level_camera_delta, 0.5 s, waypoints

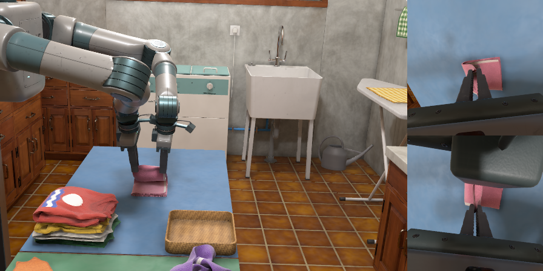R -223 611 1557, 6 95 30, -3 30 -95, 6. L -123 611 1559, -7 95 30, -3 30 -95, 10. Base. Camera 1476, 1 30 95, 100 -3 0

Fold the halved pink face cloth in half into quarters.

R501531483526500500499 L503530482525500499495 B500500500
